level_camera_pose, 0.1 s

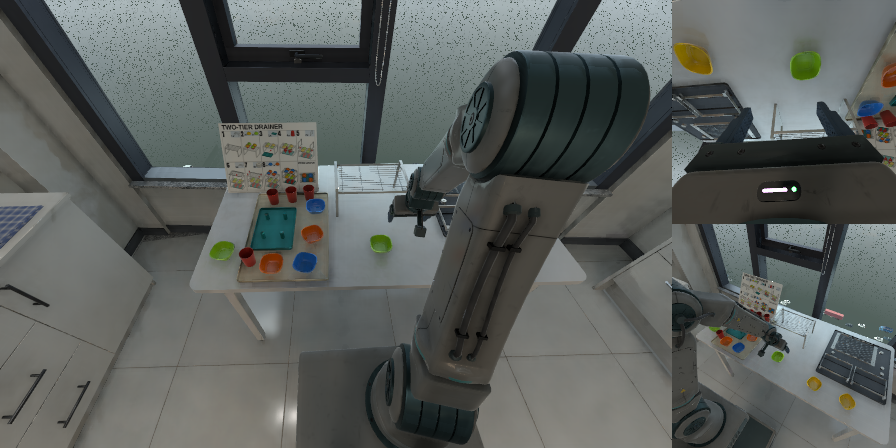R 218 566 525, 6 92 39, -100 6 2, 93. Base. Camera 791, 0 75 66, 100 0 0
R555642381506592539400506502093 B500500500

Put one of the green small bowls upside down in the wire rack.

R549656386502586551400503498093
